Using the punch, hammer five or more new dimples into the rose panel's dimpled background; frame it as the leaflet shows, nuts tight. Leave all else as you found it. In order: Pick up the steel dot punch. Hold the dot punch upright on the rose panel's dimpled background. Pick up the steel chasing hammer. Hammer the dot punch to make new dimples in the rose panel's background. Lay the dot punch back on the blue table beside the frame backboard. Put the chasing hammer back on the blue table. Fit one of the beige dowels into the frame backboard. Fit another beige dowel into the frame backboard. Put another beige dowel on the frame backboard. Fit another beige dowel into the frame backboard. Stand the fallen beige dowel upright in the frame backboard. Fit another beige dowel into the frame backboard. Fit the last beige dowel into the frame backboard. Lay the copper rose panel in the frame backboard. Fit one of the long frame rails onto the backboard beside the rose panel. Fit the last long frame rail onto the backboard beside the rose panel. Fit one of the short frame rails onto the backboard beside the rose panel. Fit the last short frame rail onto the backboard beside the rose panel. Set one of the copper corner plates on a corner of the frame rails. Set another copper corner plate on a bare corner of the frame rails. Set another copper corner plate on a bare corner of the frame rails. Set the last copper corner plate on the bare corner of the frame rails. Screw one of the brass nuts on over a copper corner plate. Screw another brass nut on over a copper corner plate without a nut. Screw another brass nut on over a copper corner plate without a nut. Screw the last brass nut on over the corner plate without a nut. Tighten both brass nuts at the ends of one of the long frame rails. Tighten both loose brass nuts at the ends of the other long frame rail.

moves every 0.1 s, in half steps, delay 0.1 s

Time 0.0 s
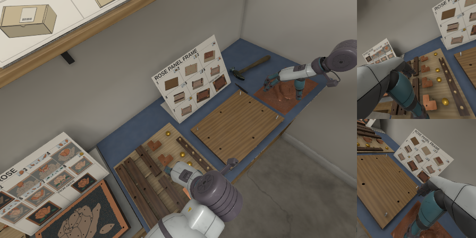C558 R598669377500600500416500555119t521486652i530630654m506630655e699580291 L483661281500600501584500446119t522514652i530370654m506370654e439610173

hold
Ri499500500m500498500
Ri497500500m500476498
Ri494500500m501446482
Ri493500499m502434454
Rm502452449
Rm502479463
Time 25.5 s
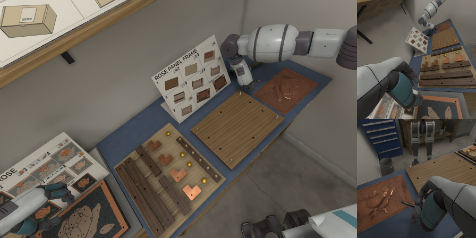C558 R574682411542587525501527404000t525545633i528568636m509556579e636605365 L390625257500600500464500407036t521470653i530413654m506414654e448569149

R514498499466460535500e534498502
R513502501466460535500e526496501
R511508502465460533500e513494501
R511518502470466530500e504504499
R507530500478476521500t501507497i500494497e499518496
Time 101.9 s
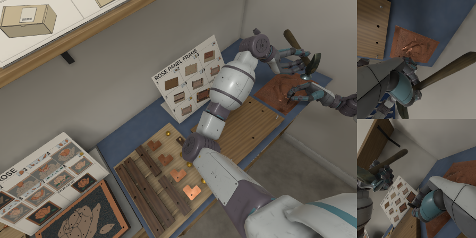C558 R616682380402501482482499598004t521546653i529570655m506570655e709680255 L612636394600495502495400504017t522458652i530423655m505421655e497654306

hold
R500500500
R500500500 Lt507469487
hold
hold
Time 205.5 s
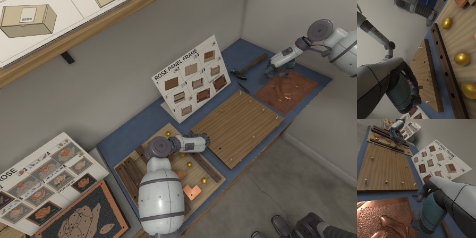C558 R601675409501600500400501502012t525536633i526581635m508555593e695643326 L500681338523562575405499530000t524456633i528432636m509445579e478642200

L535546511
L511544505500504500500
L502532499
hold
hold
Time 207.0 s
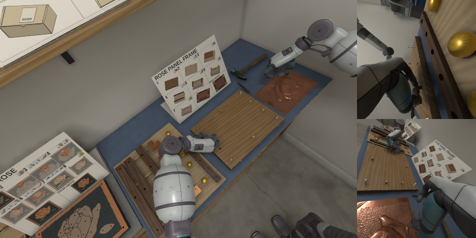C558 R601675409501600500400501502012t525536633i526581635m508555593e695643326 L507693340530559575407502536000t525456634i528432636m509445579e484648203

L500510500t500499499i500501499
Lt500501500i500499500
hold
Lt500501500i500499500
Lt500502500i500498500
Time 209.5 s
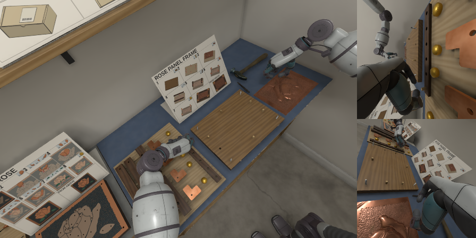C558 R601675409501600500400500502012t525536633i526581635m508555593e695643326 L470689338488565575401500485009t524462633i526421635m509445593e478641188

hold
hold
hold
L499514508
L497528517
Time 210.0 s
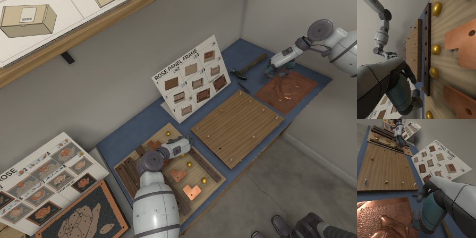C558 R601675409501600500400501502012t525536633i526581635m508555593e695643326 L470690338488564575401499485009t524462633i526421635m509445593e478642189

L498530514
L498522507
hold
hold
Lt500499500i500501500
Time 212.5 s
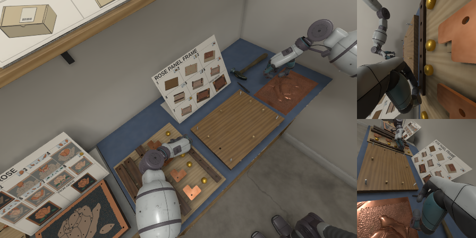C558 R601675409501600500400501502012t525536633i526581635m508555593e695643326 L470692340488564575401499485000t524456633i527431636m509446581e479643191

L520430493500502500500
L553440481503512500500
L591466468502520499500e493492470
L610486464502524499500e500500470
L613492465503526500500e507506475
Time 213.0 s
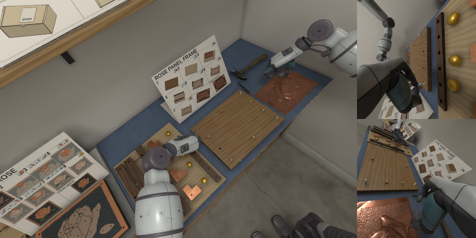C558 R601675409501600500400501502012t525536633i526581635m508555593e695643326 L488679334496564577400499496000t524456633i527431636m509445579e476639184

L614502463503526500500e512510479
L612510463503524498500e514512482
L601524466503522498500
L584536473502520499500
L553548484499514498500
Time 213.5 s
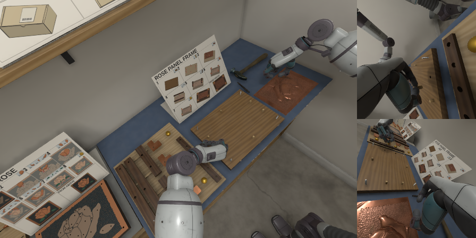C558 R601675409501600500400501502012t525536633i526581635m508555593e695643326 L516683325512562578401499517000t524456633i527431636m509445579e480643180

L521550495
L503534498
L499512498500500500500
hold
hold
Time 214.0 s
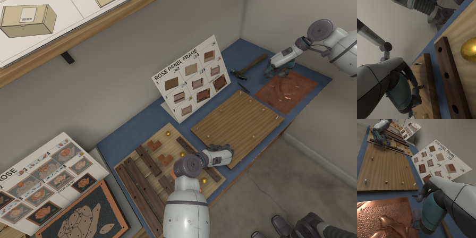C558 R601675409501600500400501502012t525536633i526581635m508555593e695643326 L519690324515562577402499519000t524456633i527431636m509445579e483646180

L503502500
L504506502503500500500
L501512502
L500514500
L500508500
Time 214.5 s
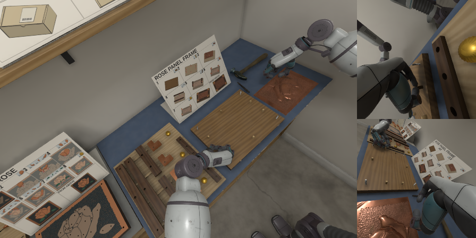C558 R601675409501600500400501502012t525536633i526581635m508555593e695643326 L519692324515561578402499519000t524456633i527431636m509445579e484647180

hold
hold
R541498502501528502500 L500506500
R582498504501554502500 L500512500t500497499i501504498
R603498502501564502500e584518429 L502508499t500499500i500501499
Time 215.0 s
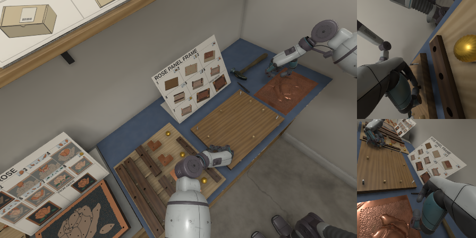C558 R609675410500600500402500522012t525536633i526581635m508555593e703644320 L519694325515561578402499519000t525456633i528432636m509445579e485647180

R601498503502566503500e572518425 L502498499t500501500i500499500
R598504502502566503500e563518424 L499480498
R597506504503564500500e551518428 L498462504500498500500
R597510504502564499500e537522428 L504446512493494500500t500502500i500496500m500501504
R598510505503564500500e524526431 L512436526484488499500t500505500i499493500m500501508
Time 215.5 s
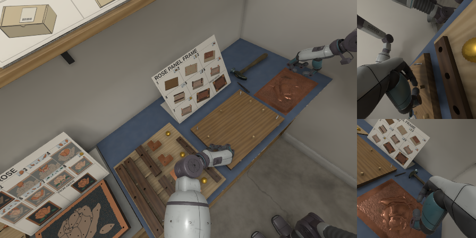C558 R636676411499600502433498574012t525536633i526581635m508555593e718650301 L520687325513563577401499517000t525457633i528430636m509445580e482645180

R598512505503564500500e510528433 L522448551472476498500t500509500i499490499m500502509
R598520502502566499500e497534435 L534474570459464495500i499492499m500500508
R598520505502566499500 L540480582459458495500t500504500i499495500m500499506
R592530504502562499500 L543486583459454495500
R568548502502546499500 L549486583462450496500t500499500
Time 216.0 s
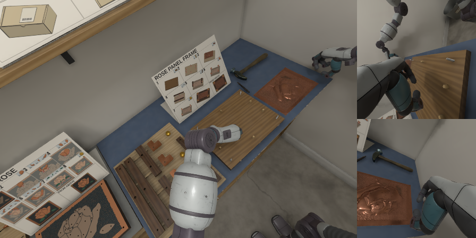C558 R662681412499600504487495599012t525536633i526581635m508555593e717658284 L527679342494584553401503484012t525465633i526419635m509446592e482645205

R540568500502530499500 L553488585465448496500
R520578500 L559494588470446497500
R506572501500504497500 L563496590475444496500e575524613
R500544500 L568500589480442497500
L573502590483442497500
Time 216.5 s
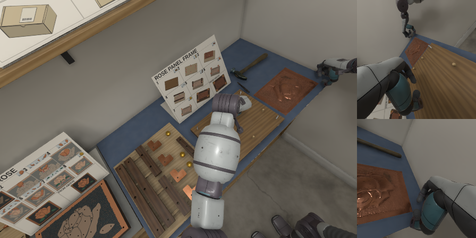C558 R668697412500600505500495600012t525536633i526581635m508555593e712663278 L542678365479596521422497437012t524464633i526419635m509445592e498650236

L578504589489440498500
L578506589495438496500
R500502500 L581510587502438496500
L584512587508440497500
L586516583512442496500e611502560
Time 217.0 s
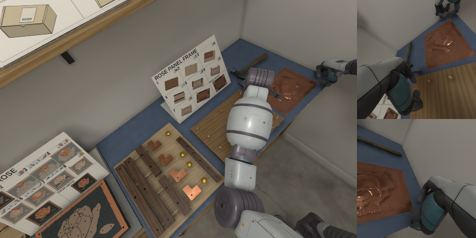C558 R668697412500600505500495600012t525536633i526581635m508555593e712663278 L563680389477597503468496405012t524464633i526419635m509445592e528652260

L582524574515444497500e571482557
L560542555513458498500e525474544
L535562534510476497500e498476528
L514576512506490498500e482482513
L504568502e471480508
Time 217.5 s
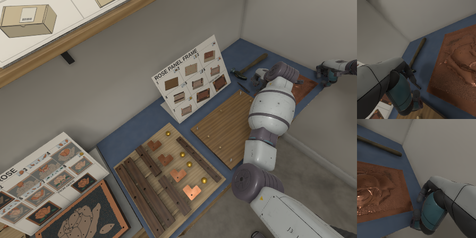C558 R668697412500600505500495600012t525536633i526581635m508555593e712663278 L577691403478598505501505400012t524464633i526419635m509445592e536646272

L498546497e478488504
R502502499
hold
hold
hold
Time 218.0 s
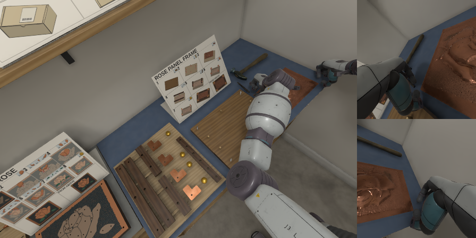C558 R668697412500600505500495600012t525536633i526581635m508555593e712663278 L577697402479598505500505400012t524464633i526419635m509445592e533644272

L500502500
R500508500 L502506499499496506500e504494509
R503522500 L503512498497488517500e511480525
R503524500 L506516498497484527500e517470537
L506518498498482528500e525466541
R501506502 L502516499499484523500e522472533
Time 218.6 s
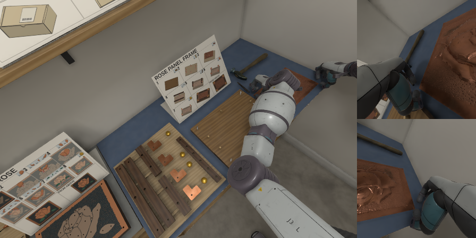C558 R668701412500600505500495600012t525536633i526581635m508555593e712664277 L577699402466594501508505400011t524464633i526419635m509445592e537639279

R500506500 L496514498e507480520
R499510498 L498512497t499501501e495488511
R497508500 L497508500e491488509
R496508501 L502508499e493488508
R490504503 L509506499t499502501e496488508
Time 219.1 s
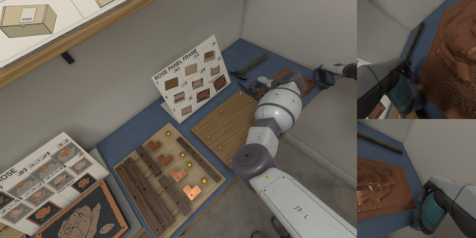C558 R668703412500600505500495600012t524536633i526581635m508555593e711664277 L577702402459591499514505401011t524463633i526419635m509445592e537635283

R484504502t500500501 L513506498e497488510
R481504501 L516504498e500490510
R484500502 L512502499e498488511
R490494503 L507496500e493484510
R495486504t501499501 L504488499t502502500e488478514
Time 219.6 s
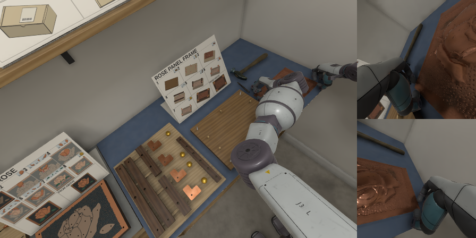C558 R665703412500600505500495600011t523536633i526581635m508555593e709665278 L580702401459591499514506401012t522464633i526419635m509445593e536631286

R497474502t501499501i500499500 L503476500e485474513
R498472501 L503474500t502500499e490480510
R499484498 L504484499t502499499
Rt500500499 Lt502498499
Ri500498499
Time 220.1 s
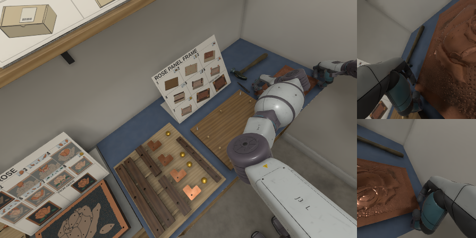C558 R665699413500600505500495600012t524535634i526582636m508555593e710664279 L580698401459591499513505401014t524467634i526419635m509445592e533627287

L504496502
Lt502497499
Rt500501500
Ri500497499
R496498501 L505496496t502497498
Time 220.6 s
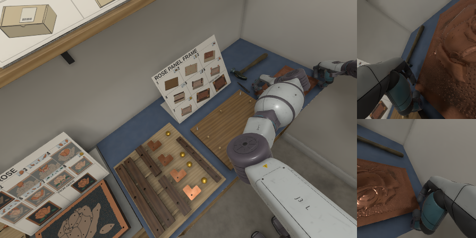C558 R665699413500600505500495600012t524535633i526581636m508555593e710664279 L579698401459591499513505401013t524465634i526419635m509445592e533627287

R494496502 L506496495
R492494503 L506494495
R494494502t500501499 L505492496t502497498
L506494498
R496498498
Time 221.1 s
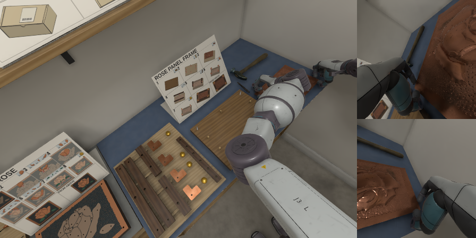C558 R664698414500600505501495600012t524536633i526581636m508555593e709664280 L579697400459591499513505401012t524465633i526419636m509445593e532627287

Ri500497498
hold
R498500501 L510498503
R504504505 L515502507
R509510509 L520508510
R511516509 L520512510t503497499
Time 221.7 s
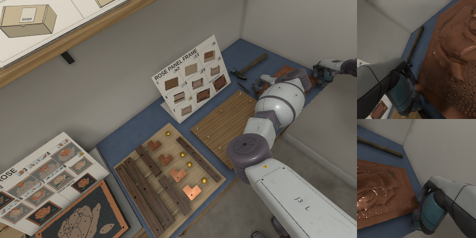C558 R666699415500600505501495600012t524536633i526581635m508555593e709664280 L581698401459591499513505401012t523465633i526419636m509445592e534627288

R509516509 L519514509
R502514503 L512514506500500500500
R498512501500498500500 L510510503
R497510500t501501500 L507506500t503497498
R500506500 L504504499
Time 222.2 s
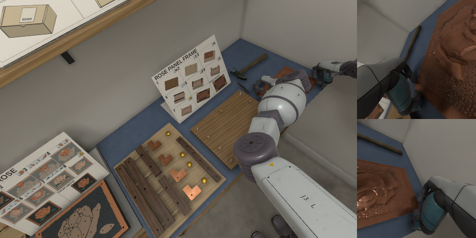C558 R667703416500600505500495600012t524536633i526581635m508555593e709664280 L582702402458591499514505401012t524464633i526419636m509445593e538628288

R508502501500494500500i501496498 L497504500500496500500i500501499
R518502504500492500500 L488502501499494496500t503497499
R522500503 L482500503502498489500t502498499
R516498501 L482498503504504482500t500500501
R507496500t499500501 L488496501504508475500t498502501
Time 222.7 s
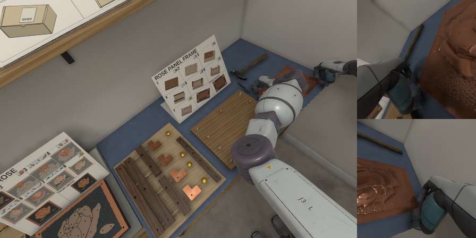C558 R671703416499600505497495600010t525536633i526579635m508555593e713662280 L580702403465594500515505401009t527461632i526420634m509445592e534630286

R503494500i500499499 L491496501504510468500i500500501e446506473
Rt499500501 L493498500504512465500t498502501
R500496500i499500499 L494498502504512468500
R500496500 L496500501502510469500
Rt500499500 L497498502502508476500
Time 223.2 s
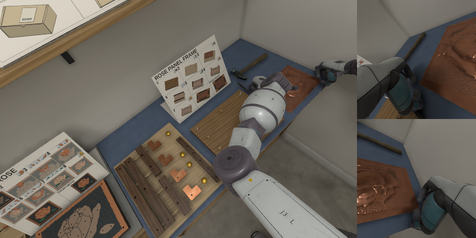C558 R671702416500600505497495600010t524536634i526580634m508555593e713662280 L580702403494600505506505400011t524464633i526420635m509445592e522632279

Ri499500500 L498500501501504487500
hold
L500500500
Ri499501500
R500500497 L503500500
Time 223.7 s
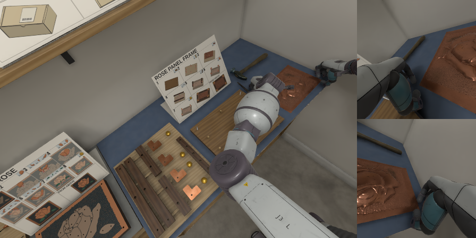C558 R671702416500600505497495600011t524536633i526580635m508555593e713662280 L580702404499600505505505400011t524464633i526420635m509445592e520632277

R502504493500502500500 L514504505
R504506495 L518506507500502500500
R503508498 L514508505
R501506502 L508508501
R497506502 L512506499
